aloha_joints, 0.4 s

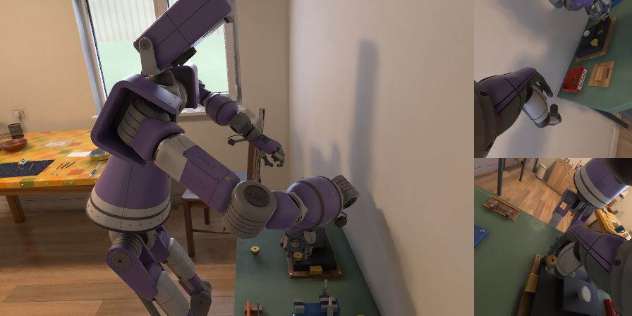R joints 72 33 -70 75 91 -105 -128, 404 -180 59, 0 0 -100, -98 22 0, 17, tips 15 32 123, 24 63 125, 6 64 125, -10 40 63. L joints 15 83 -31 131 22 -26 30, 391 248 137, 34 6 -94, -71 67 -22, 10, tips 18 -29 107, 18 -64 108, 6 -44 74, -10 -41 66. Torso joints 493. Base. Camera 266 -961 686, -2 92 -38, 100 -1 -6
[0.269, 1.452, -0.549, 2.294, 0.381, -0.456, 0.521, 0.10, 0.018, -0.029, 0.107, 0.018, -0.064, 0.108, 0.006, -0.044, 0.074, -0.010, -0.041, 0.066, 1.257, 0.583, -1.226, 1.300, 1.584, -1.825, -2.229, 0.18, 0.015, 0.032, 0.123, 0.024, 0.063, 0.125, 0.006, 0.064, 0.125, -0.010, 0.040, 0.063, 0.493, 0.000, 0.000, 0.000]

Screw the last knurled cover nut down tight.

[0.269, 1.452, -0.549, 2.293, 0.382, -0.455, 0.520, 0.10, 0.018, -0.029, 0.107, 0.018, -0.064, 0.108, 0.006, -0.044, 0.074, -0.010, -0.041, 0.065, 1.075, 0.778, -1.027, 1.475, 1.689, -1.466, -1.636, 0.02, 0.017, 0.047, 0.118, 0.022, 0.055, 0.123, 0.006, 0.056, 0.122, -0.010, 0.040, 0.059, 0.493, 0.000, 0.000, 0.000]
